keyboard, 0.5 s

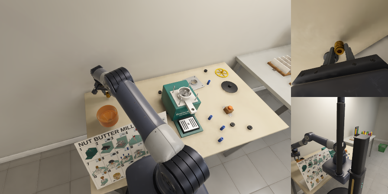R -266 794 635, 3 99 10, -99 1 16, 31. Base. Head -17 53. Camera 850, 0 80 61, 100 0 0

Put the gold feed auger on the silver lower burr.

> d88 r58 s41 q5 x6
